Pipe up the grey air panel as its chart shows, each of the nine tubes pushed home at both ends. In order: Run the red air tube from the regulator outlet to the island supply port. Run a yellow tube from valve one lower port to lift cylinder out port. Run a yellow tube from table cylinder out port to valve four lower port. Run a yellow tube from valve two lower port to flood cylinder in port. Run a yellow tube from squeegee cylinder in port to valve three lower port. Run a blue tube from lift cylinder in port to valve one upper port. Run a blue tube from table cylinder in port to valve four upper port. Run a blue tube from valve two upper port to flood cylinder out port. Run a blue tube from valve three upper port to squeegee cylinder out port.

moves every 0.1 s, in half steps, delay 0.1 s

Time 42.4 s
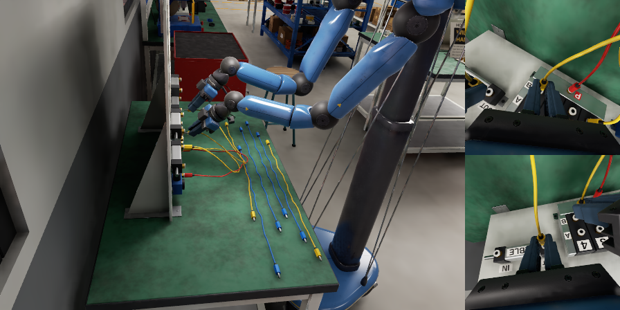C533 R463653574437577491515500401013e577627597 L466668553432570521514540410013e581620512

R480498498 L482498498
R480498496 L477498495
R474500498 L473500494
R472500499501500502500 L471500495
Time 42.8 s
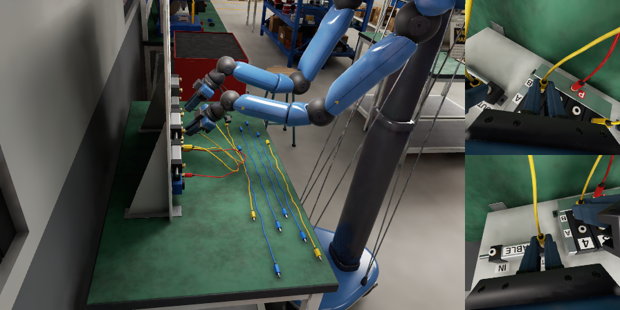C533 R460653574437577490515500401013e573625596 L463667553433571522513541410013e577618513

R472500499 L471500495
R470500499 L471502495
R472500499 L473502496
R477500499
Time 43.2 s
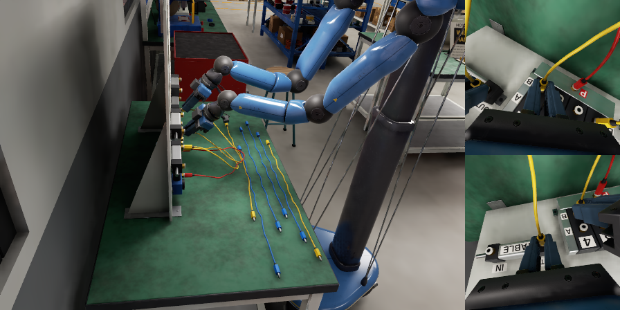C533 R458653573438578490515500401013e570624596 L462667553434571522513540410013e574616514

L473502494
hold
hold
R487500500 L484500497
R496500501 L496500499
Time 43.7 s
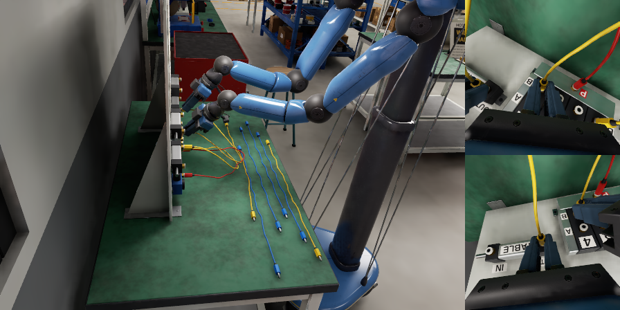C533 R458653573438578490515500401013e570624596 L462667553434571522513540410013e574616513

R501500502 L500500500
R503500501 L502500499
R503500501 L502500499
hold
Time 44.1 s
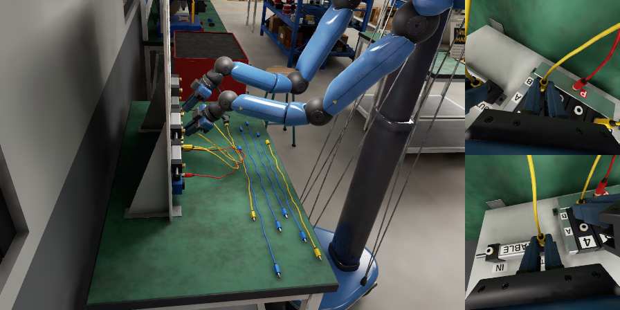C533 R458653573436577490515500401013e572625596 L462667553433571522513541410013e576618513

hold
R503500501500500500510 L502500499500498500510
R503500501500500500509 L504500499500498500509
hold
L504500499500500500500
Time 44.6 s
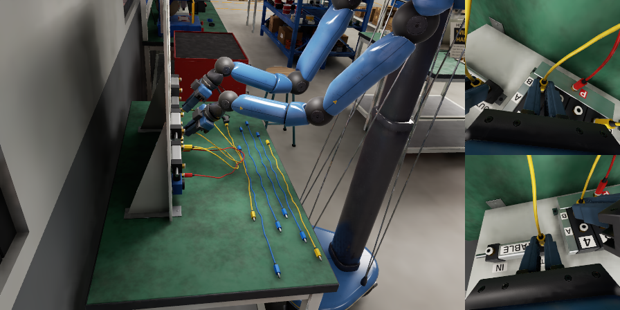C533 R458653573436576490515500401018e573625596 L462667553432570521514541410013e577618513

hold
R502498499
R511492501 L510492499498500501500
R527482506 L528478497496500499500
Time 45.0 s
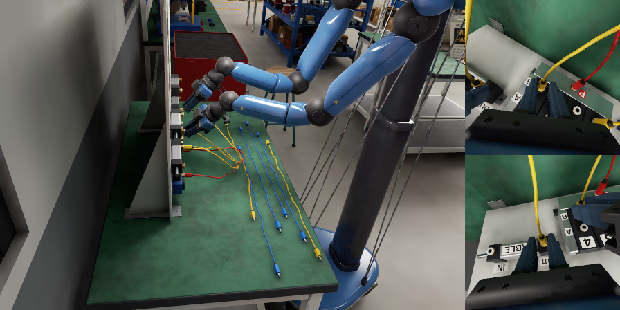C533 R459653574436576490515500401022e573625596 L462667553432570521514541410022e577618513

R549472515 L552464499491500499500
R570470525 L571450504484500497500
R581476534500502500500 L579446509476500498500
R588486542 L578448514470500498500
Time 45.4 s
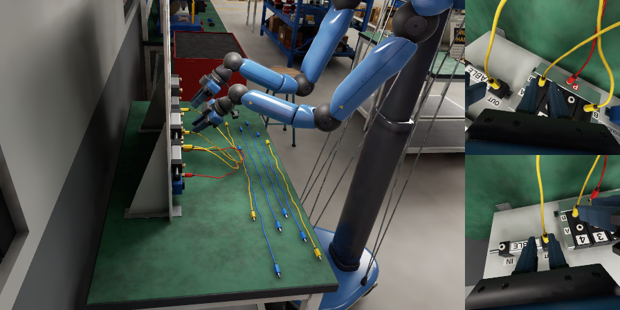C533 R469648577436576490515500401022e581628598 L472660553433572516514534407022e586623512

R581498547500510500500 L571460506471494495500
R566512545500520500500 L564474489475488494500
R549522540500530500500 L560490465479478494500
R541526539502538499500 L560502440481466494500
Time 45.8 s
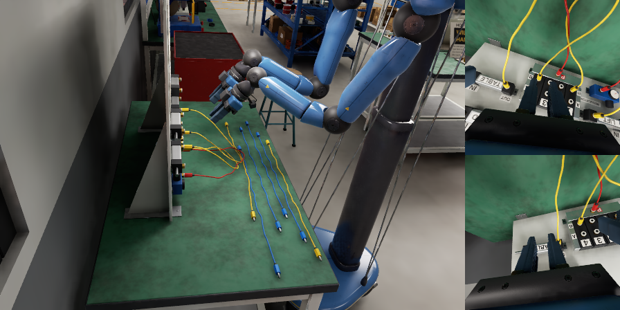C533 R486647587435576495507500400022e598631602 L489651553435576498519514403022e593625514

R535528537502542499500 L558510421485458494500
R530532534500544500500 L554518408491452497500
R525534532500546500500 L549526401492450496500
R521532531500546500500 L542530399495450497500
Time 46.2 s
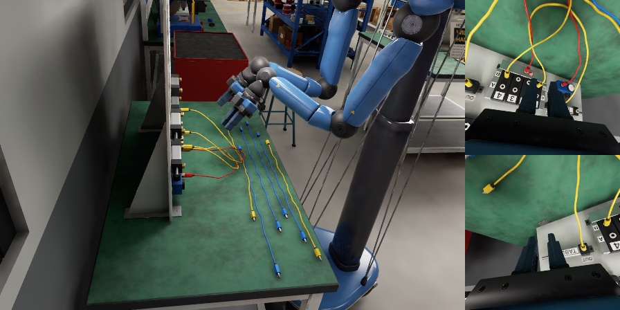C533 R494653595437576516476500403022e606631603 L502653537442577472547503412022e600628511

R517532530500546500500 L538532399497450497500
R514534529500546500500 L537534397497450499500
R513534527500546500500 L534536400498450501500
R516534528499546498500 L533538398499450498500
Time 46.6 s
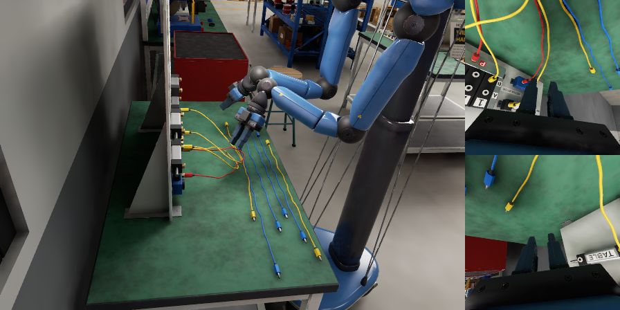C533 R498661602446576536444500417022e605631603 L511660515458577451576500435022e604629506

R514536529500546500500 L534538400499450498500
R514538529500546500500 L534540400500450500500
R513540532500546500500 L532542401498452501500
R511544532500546500500 L531546403498452501500
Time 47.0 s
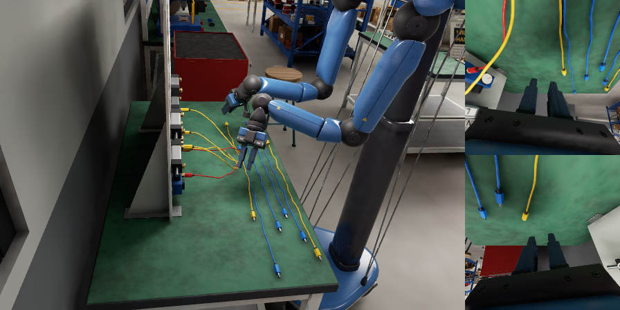C533 R501669609463576553418500442022e599631601 L518669493480577440595500469022e605630502

R509548533500542500500 L529548410500454500500
R508548531500538500500 L524550420500458500500
R504544526500532500500 L518548439500466500500
R501538523500522500500 L510540461500476500500
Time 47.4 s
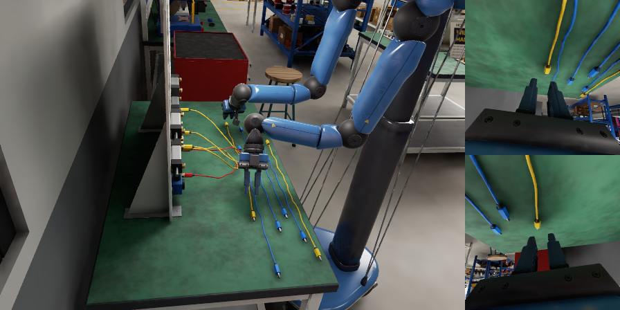C533 R503678615479576561405500468022e592630600 L524678475500577436600500499022e603629499

R501528515500512500500 L506526479500486500500
R502512506 L504510492
R501500502498502501500 L501500497
hold
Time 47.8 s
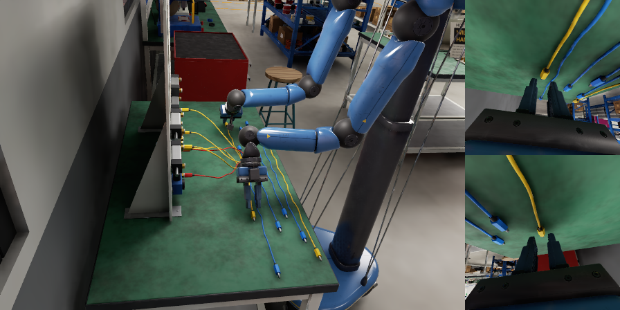C533 R503686619489576564402500483022e587629599 L526686467510577437599500516022e599629498

hold
hold
hold
R499500498
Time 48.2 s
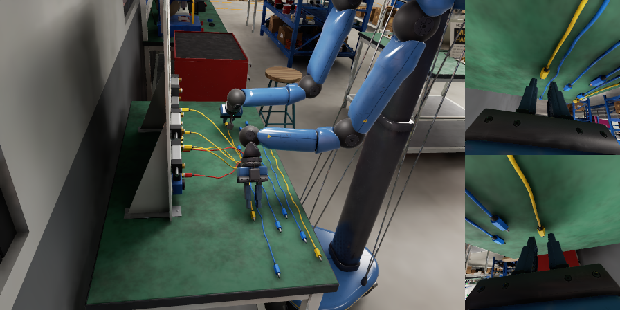C533 R503686619489576564401500483022e587629599 L527686467510577437599500516022e599629498

R499500498
hold
hold
R501512515 L498502507500506500500
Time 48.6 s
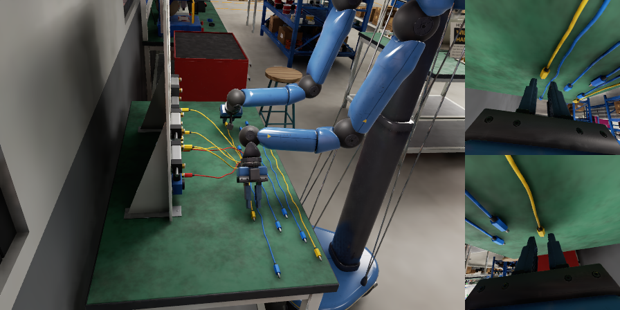C533 R503686619489576564401500483022e587629599 L527686467510577437599500515022e599629498

R500526525 L496508512498512501500
R499528523 L499514504
R499522515 L502520493500504500500
R500514506 L502524487
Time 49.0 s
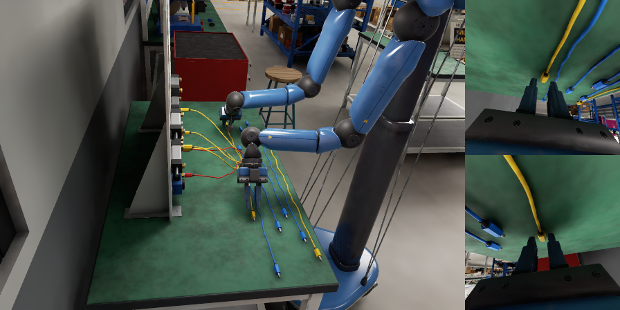C533 R503691623489576564401500483022e587629600 L526688468506576436600500510022e601629499

R500506500 L501522489
L500514494
L501506497
hold
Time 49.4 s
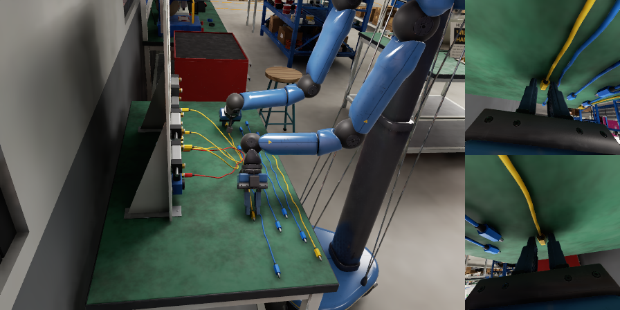C533 R503692624489576564401500483022e586629600 L526692466506576436600500509022e600629498

L504500501
R501500502499500498478 L503500501500500500478
hold
hold
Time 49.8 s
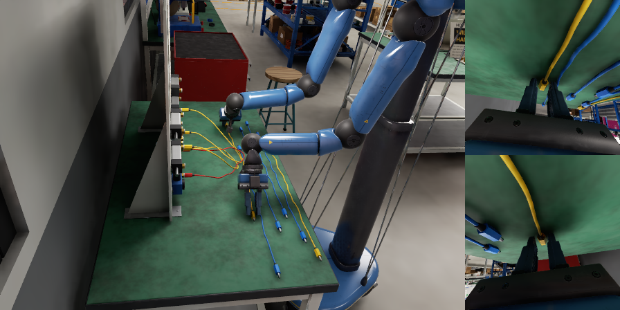C533 R503692624490577563401500483022e586629600 L527692466506576436600500509022e601629498

hold
hold
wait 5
R502498499
hold
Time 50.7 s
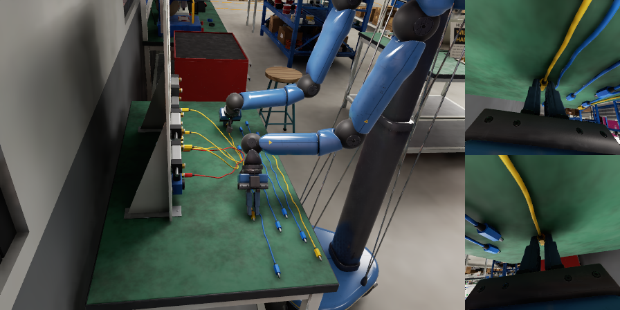C533 R503692624490577563401501483013e586629600 L527692466506576436600500509013e601629498

hold
hold
R512476498 L512476504
R527454497501498502500 L527452510
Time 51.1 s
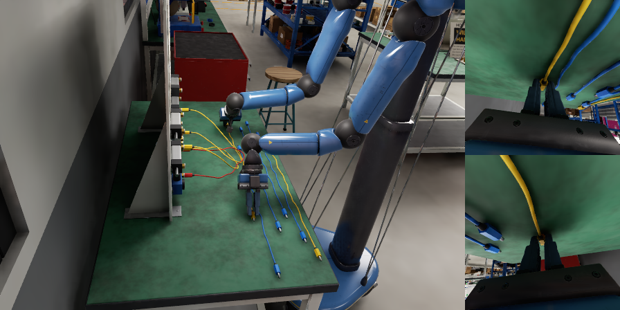C533 R503692624490577563401501483013e586629600 L527692466506576436600500509013e601629498

R548446499501496502500 L547446514500502500500
R566452501502496499500 L565452516499504498500
R571464504502494499500 L572466520499508498500
R567472505500490500500 L570476525500512500500
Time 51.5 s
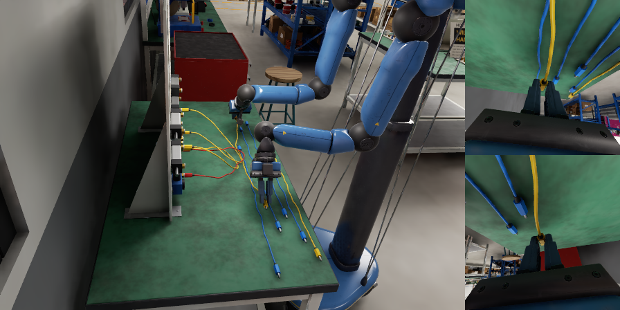C533 R515681624487576563402500480013e598631602 L538681469504577436600500507013e612631498

R553460501500484500500 L551470533500522500500
R539436495502476499500 L529458543500530500500
R522410490502466499500 L504442556499540498500
R506392487499460498500 L484432566499548498500
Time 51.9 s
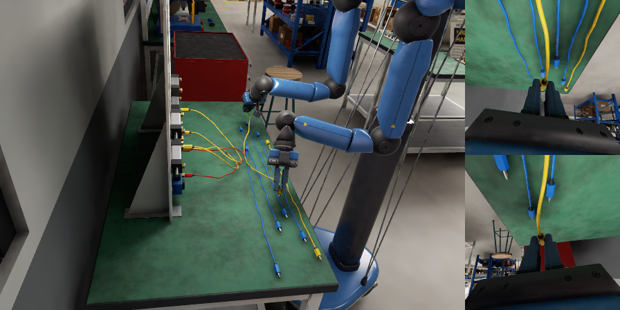C533 R525669623477576560406500465013e615631605 L547673478492577437599500487013e628631495

R490384484499456498500 L465434573500550500500
R478388480502454499500 L450442576500552500500
R464400474502452499500 L434452581500552500500
R451416468500450500500 L427460584500552500500
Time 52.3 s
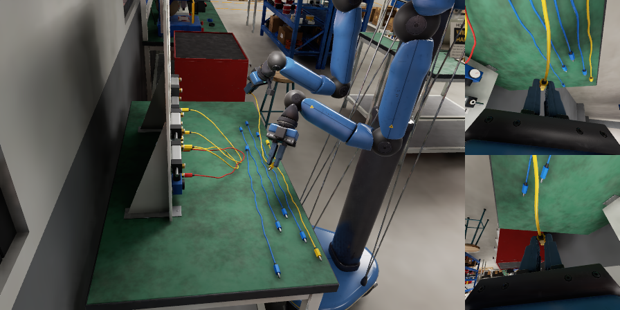C533 R523644619459577549424500435013e620630606 L539659494468577444587499450013e629631494

R444432464500448500500 L419466586500552500500
R439446463500448500500 L414474588502552499500
R434458461500448500500 L409480587502552499500
R429466458498448501500 L405484587503552501500
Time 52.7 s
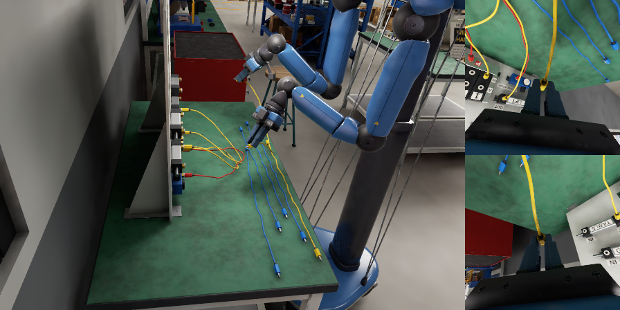C533 R510630611443577529455501411013e610631604 L520652513450577461561499420013e618631499

R420474455498448501500 L398496581503548501500
R411480456500448500500 L395510571500544500500
R399488456500452500500 L393526557500538500500
R391496458498458501500 L394540542503530501500
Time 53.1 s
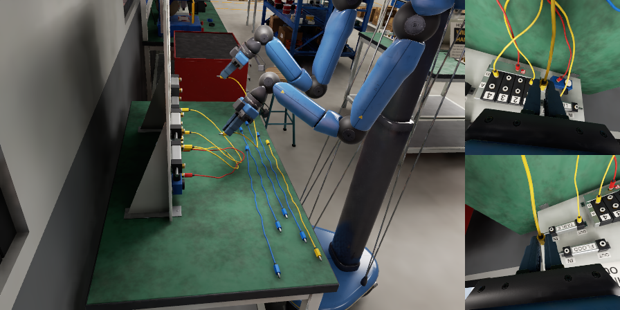C533 R492625601436577505493501400013e594631602 L498653530439577480529499404013e604629506

R393504464498468501500 L403552526503522501500
R404510473501480502500 L416556513503514501500
R428512482501490502500 L439548501
R452512489 L461536496500502500500
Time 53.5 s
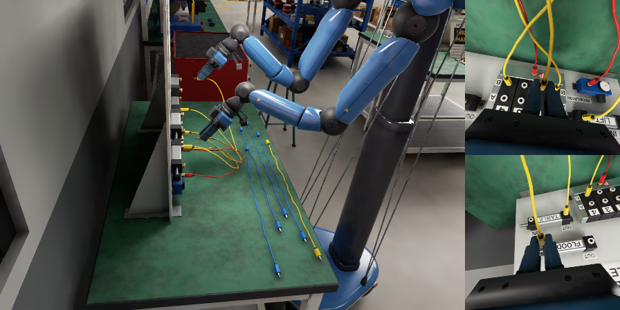C533 R469626594437577491514501401013e575626602 L477664535437577490515500401013e590624510

R475506496 L482520496
R496502499500500500500 L497506497
hold
hold
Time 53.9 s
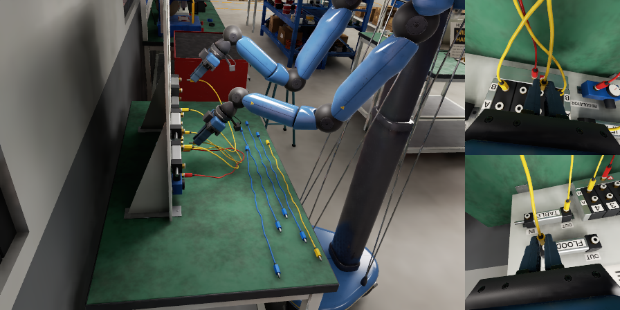C533 R465628593437577491515501401013e570624602 L473668535437577490515499401013e585622511

hold
hold
hold
R489498497 L489498497
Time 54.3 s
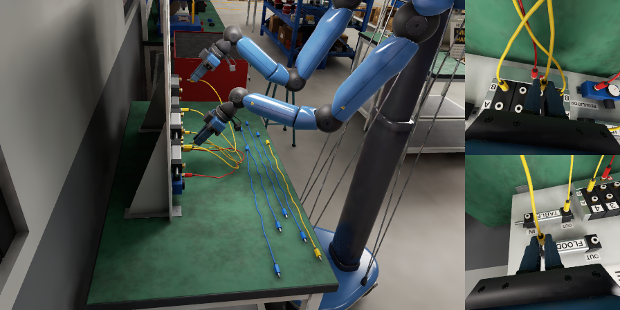C533 R465628593437577491515501401013e571624602 L474668535437577490515500401013e585622511

R480496496 L479496494503500501500
R478496497 L475498496
R480500496 L477500495
R480500496498500501500 L480498496
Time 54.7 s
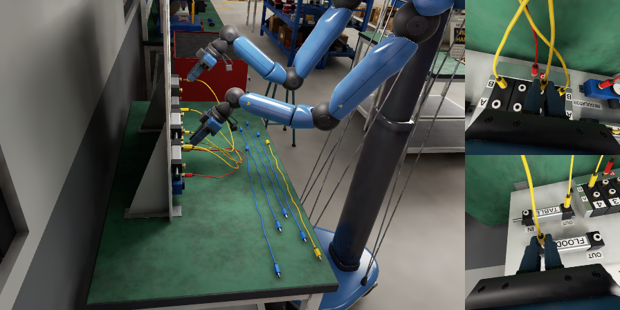C533 R461627592437577491515500401013e567623601 L469667534436577491515501401013e582621512

R482500498 L482498498
R480498498 L480498496
R476498498 L475500496
R472498499 L472500497
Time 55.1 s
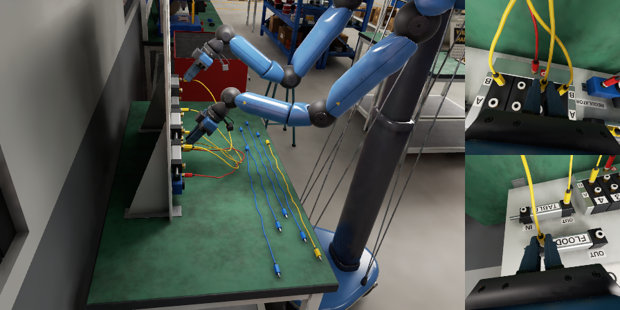C533 R457628591437577490515499401013e564621601 L466667533437577491515501401013e578619512

R472498499 L471500495
R470498498 L469500496
L473500496
R477498499
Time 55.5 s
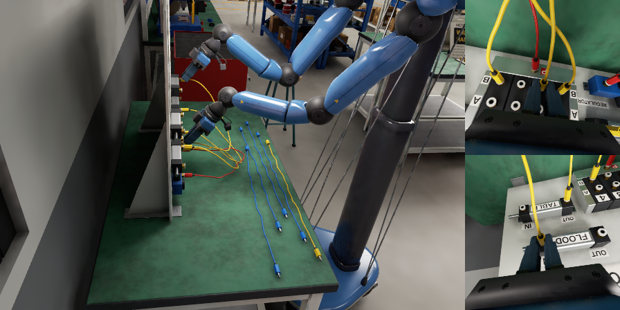C533 R456628591438578490515499401013e561620601 L464667533438578491515500401013e575617513

L473500496499500504500
hold
hold
R487498500 L487500498
R496498501 L496500499
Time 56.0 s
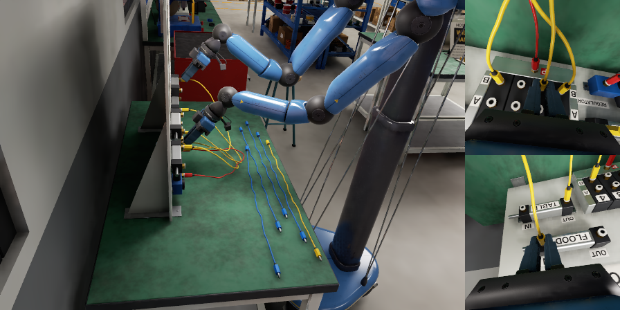C533 R456627591438578490515499401013e561620601 L464667533438578491515500401013e575617513

R501498502 L500500500
R503498501 L502500499
L502500499
hold
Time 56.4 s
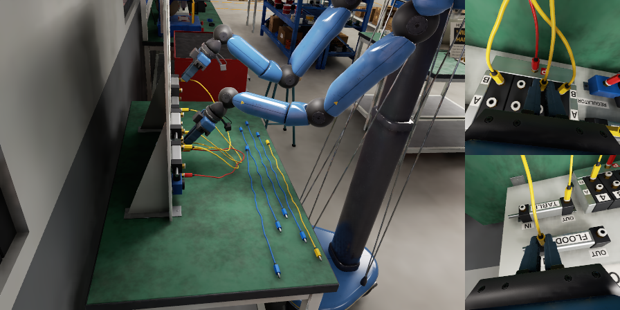C533 R456628591437577490515500401013e563621601 L464667533437577491515501401013e577618512

hold
R503498501
R503498501500502500510 L504498499500500500510
R503498501500502500509 L504498499500500500509
hold
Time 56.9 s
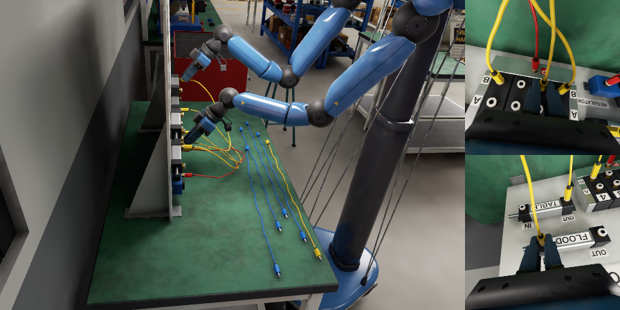C533 R456628591437577490515499401013e563621601 L464667533436577491515501401013e578618512

hold
hold
L503498501
R504498501 L503496501
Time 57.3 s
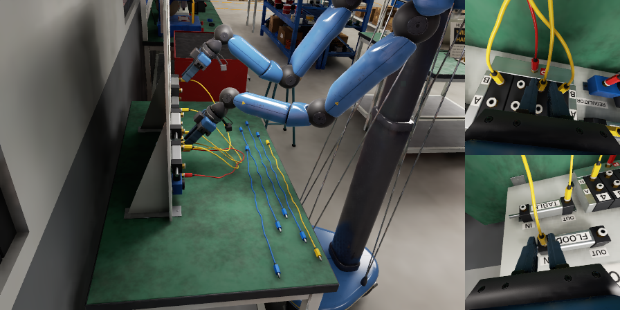C533 R456627592436577490514500401022e563621601 L465667533436577491515501401022e578619512

R515490501 L520484504
R530482502 L542466507
R551476506 L566452509
R566476509 L584442510
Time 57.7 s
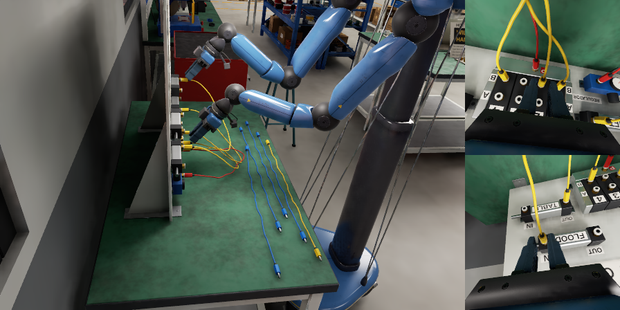C533 R459626592437577490514500401022e565622601 L470664534436577491515501401022e582621511

R577484510 L587446509
R584496510500500500506 L581456502500496500500
R583510508502504499500 L580472480499488498500
R579522503502510499500 L584488455499478498500
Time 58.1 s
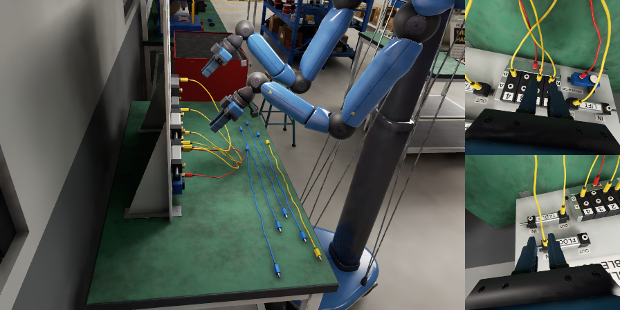C533 R478622594436576491514500401022e576627602 L490651535436576490517501401022e596627509

R579532497499518498500 L588500430500470500500
R579540490499524498500 L591508413500464500500
R580544486500528500500 L588516403500460500500
R577548485500530500500 L583520401498458501500
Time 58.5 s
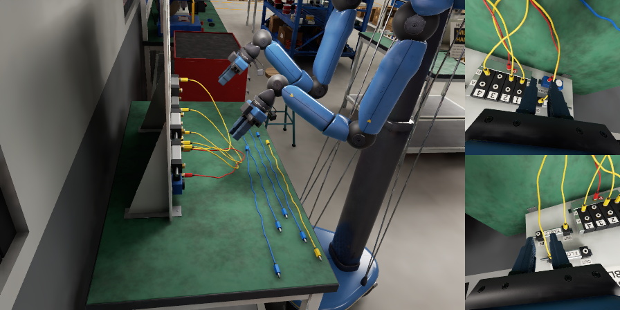C533 R495630594436577501499500400028e595631602 L510652519441577476539501408022e611631502

R575550485500532500500 L580524399497458499500
R571552485500534500500 L578526398499458498500
R570554481500534500500 L575528397500456500500
R569556479500536500500 L573530395498456501500
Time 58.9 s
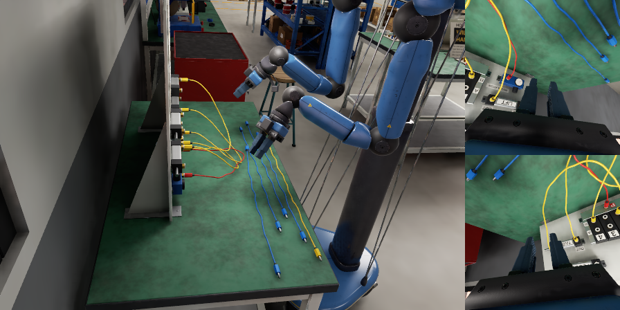C533 R512641590438577517474500403028e614631606 L527657497451577459565501424022e627631495

R570558481500536500500 L572530394497456499500
R570558481499536498500 L572530394499456498500
R570560481499538498500 L570532394500456500500
R568560482499540498500 L571534396498456501500
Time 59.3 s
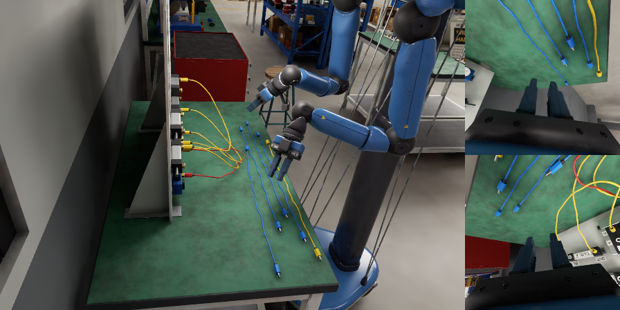C533 R526653586444576532451500413028e620630614 L541663477465577446584500446022e639630493

R566564482499540498500 L569536397497458499500
R564566483497540499500 L569540397499456498500
R559568487497538499500 L567542397500456500500
R554570490499538498500 L563544399498456501500
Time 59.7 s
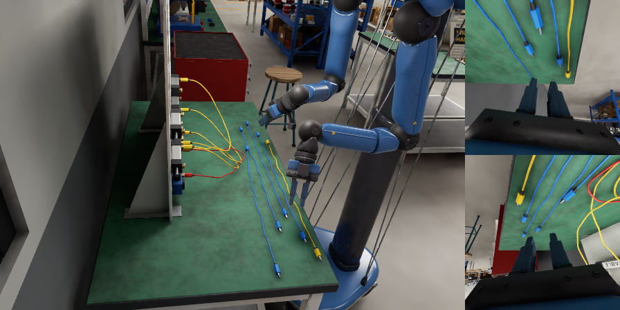C533 R542668582457576548425500434028e617630617 L559672452487577438598500480022e645628499

R541566497499534498500 L555546408498458501500
R528558503499528498500 L547548419499464498500
R515546506497520499500 L533546440499472498500
R506534506497512499500 L519538462498480501500
